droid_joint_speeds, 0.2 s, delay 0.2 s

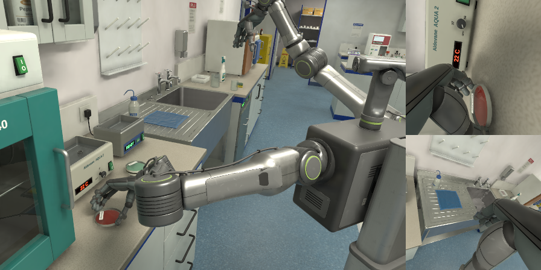R joints 120 4 36 13 -114 29, 709 70 552, 0 0 -100, 100 0 0, 114, tips 18 -13 147, 25 124 148, 5 125 149, -15 125 145, -33 123 122. L joints -20 90 121 25 -85 53, 390 763 22, -29 60 -74, -88 -48 -5, 81, tips 18 -6 148, 25 -109 149, 5 -102 149, -15 -101 145, -32 -103 131. Torso joints 665. Camera -488 886 694, 81 -43 -39, -44 -89 7

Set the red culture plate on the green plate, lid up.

[0.00, 0.00, 0.00, 0.00, 0.00, 0.00, 0.00, 0.000, 0.000, 0.000, 0.000, 0.000, 0.000, 0.000, 0.000, 0.000, 0.000, 0.000, 0.000, 0.000, 0.000, 0.000, -0.28, 0.52, 0.02, 0.23, 0.26, 0.43, 0.42, 0.000, 0.000, 0.000, 0.000, 0.000, 0.000, 0.000, 0.000, 0.000, 0.000, 0.000, 0.000, 0.000, 0.000, 0.000, 0.000]
